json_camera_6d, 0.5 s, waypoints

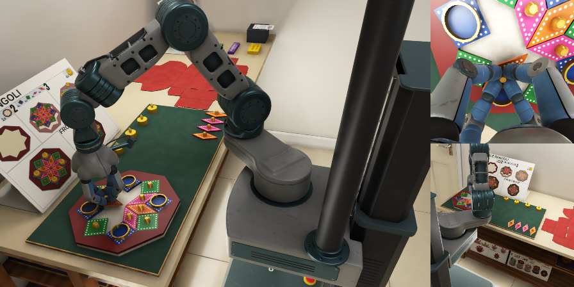R -288 136 871, 4 81 59, -28 57 -77, 10, tips 0 -13 156, 15 0 157, 0 16 157, -14 0 157. Base. Camera 665, -4 -81 -59
{"arm": {"position": [-0.288, 0.136, 0.871], "rotation": [0.958, 0.135, -0.252, -0.283, 0.572, -0.770], "gripper": 0.010, "thumb": [0.000, -0.013, 0.156], "index": [0.015, 0.000, 0.157], "middle": [0.000, 0.016, 0.157], "ring": [-0.014, 0.000, 0.157]}, "base": [0.000, 0.000, 0.000]}

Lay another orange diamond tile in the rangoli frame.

{"arm": {"position": [-0.287, 0.141, 0.878], "rotation": [0.963, 0.131, -0.234, -0.266, 0.578, -0.772], "gripper": 0.000, "thumb": [0.000, -0.010, 0.155], "index": [0.007, 0.000, 0.153], "middle": [0.000, 0.007, 0.153], "ring": [-0.005, 0.000, 0.153]}, "base": [0.000, 0.000, 0.000]}
